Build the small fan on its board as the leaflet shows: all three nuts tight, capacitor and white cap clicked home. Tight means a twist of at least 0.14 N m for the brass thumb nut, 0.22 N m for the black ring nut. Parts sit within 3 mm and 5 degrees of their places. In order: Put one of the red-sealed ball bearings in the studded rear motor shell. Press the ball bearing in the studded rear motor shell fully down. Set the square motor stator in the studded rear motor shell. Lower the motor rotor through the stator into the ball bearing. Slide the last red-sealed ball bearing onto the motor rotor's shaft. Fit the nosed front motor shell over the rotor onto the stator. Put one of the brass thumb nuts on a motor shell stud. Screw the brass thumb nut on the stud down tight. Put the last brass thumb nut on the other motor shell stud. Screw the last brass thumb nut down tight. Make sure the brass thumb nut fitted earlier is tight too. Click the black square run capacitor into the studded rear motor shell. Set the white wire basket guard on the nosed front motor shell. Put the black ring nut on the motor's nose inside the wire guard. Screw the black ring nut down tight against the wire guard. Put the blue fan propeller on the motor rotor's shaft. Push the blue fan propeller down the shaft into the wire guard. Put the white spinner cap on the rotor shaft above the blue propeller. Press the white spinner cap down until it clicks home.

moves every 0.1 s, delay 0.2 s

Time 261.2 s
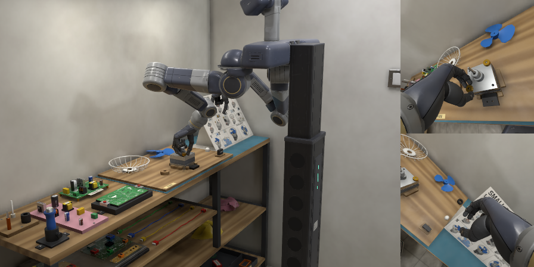C514 R522605796500600500406500534029t515525624i524569625m506569625r490541566l479539559e600610793 L480638729501600501599499483017t515469624i524437625m506438625r490459556l478459551e458547674

L501500498499453501500
L501499499500453500500m500499500r500500502l501500501e508523514
L500500499500465500500t500498500i499501500m500501500r500501510l501502508
L500500499t501490498i499505499m500504499r500501507l501502506
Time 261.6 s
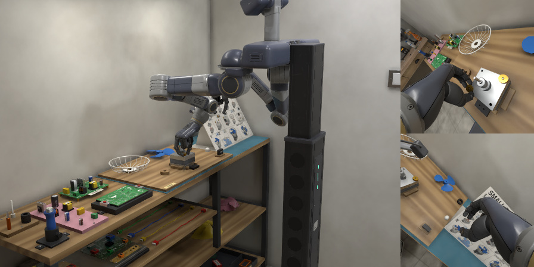C514 R522605796500600500406500534029t515525624i524569625m506569625r490541566l479539559e600610793 L480638729500600500579500561017t515469624i524436625m506437625r490459557l478459552e462561686

L500500498500510500500t500499500i500501500m500500501r500500506l500501506
L500499498500532500500t500493498i500503499m500502499r500500501l500500501e495485493
L500499499501544500500t501485495i499507498m500506497r500500497l501499498
L500499498501547500500t501481493i498509497m499508496r500500497e493476484
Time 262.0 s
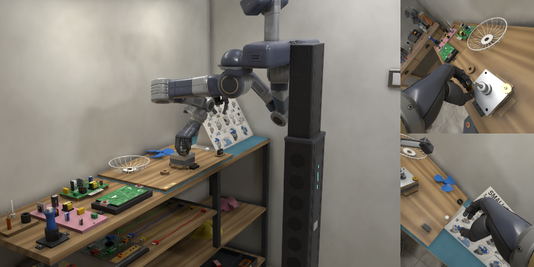C514 R522605796500600500406500534029t515525624i524569625m506569625r490541566l479539559e600610793 L480638729500600500580500560015t516467624i524438625m506438625r490460565l478461559e463562686

L500499498500548500500t501481493i498509497m499508496r500500497l501499497
L500499499500548500500m500508497r500500497l500500498e493471475
L499499499501547500500i499509497l500500498e495469471
L499499499501547500500t500482493r500500497l500500498
